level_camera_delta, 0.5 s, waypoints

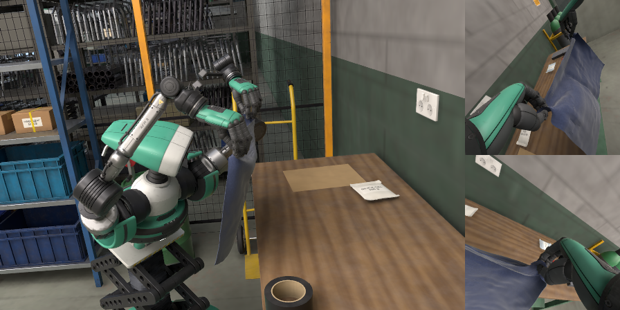R -13 293 927, 21 98 0, 93 -21 -30, 0, tips 17 47 122, 21 60 126, 4 56 125, -12 51 122, -27 53 109. L 22 290 1306, 12 98 -18, -54 22 81, 0, tips 15 -45 121, 22 -58 125, 4 -58 126, -12 -51 122, -28 -54 109. Camera 642, -3 31 95, 100 10 0

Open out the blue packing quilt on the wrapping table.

R500500500500500500500t502518491i499481493m501494497r500500500l500500500 L500500500500500500501t503482491i499515494m500508496r500500500l500499500
